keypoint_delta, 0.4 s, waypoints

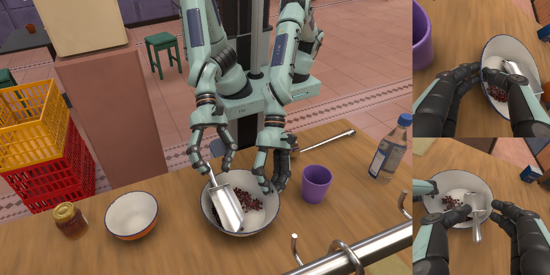R -23 547 532, 7 62 -78, -91 -28 -31, 40, tips 0 -32 176, 15 30 178, -15 30 178. L 132 627 509, -16 70 -70, -81 -50 -32, 0, tips 0 11 176, 15 -8 177, -15 -9 177. Camera 683, -5 64 77, 100 9 0

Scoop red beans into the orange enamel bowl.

R496467480493547556490547539t500500500i500500500m500500500 L500500500496498498504503501t500472484i500520490m500520490
